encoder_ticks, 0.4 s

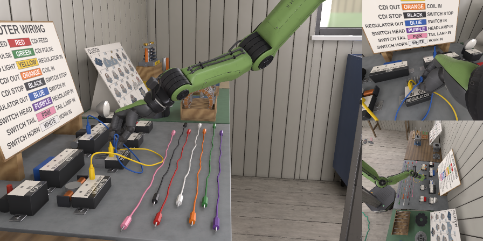R joints 4 38 72 -44 104, 517 -541 50, 56 7 -82, 11 -99 0, 0, tips 14 36 124, 16 56 125, 6 45 63, -10 43 55. Torso joints 816. Base. Camera 999 173 358, -69 -67 -28, -70 71 0
2089,2485,2871,1550,3235,0,14,36,124,16,56,125,6,45,63,-10,43,55,816,0,0,2048

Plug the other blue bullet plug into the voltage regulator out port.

2090,2486,2874,1543,3237,0,16,38,123,16,55,124,6,43,69,-10,41,62,816,0,0,2048
